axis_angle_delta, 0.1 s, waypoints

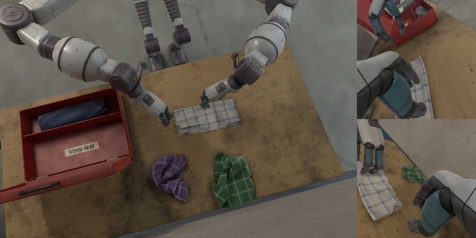R 798 -188 933, 16 8 -98, 85 49 18, 36, tips 21 30 153, 30 86 154, 6 86 155. L 779 61 874, 1 0 -100, -11 99 0, 49, tips 21 -23 153, 30 -93 155, 6 -93 154. Base. Camera 1165 -187 2020, -29 6 -96, 30 95 -4

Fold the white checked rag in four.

right position: 0.0 0.0 0.0; rotation: 0.96 0.14 0.25 0.1; gripper: 3.7; thumb: 0.0 -0.1 0.0; index: 0.0 0.0 0.1; middle: 0.0 0.0 0.0
left position: -0.1 -2.1 -1.7; rotation: 0.00 0.00 -1.00 7.5; gripper: 4.9; thumb: 0.0 0.0 0.0; index: 0.0 0.0 0.0; middle: 0.0 0.0 0.0
base: -0.1 0.0 0.0
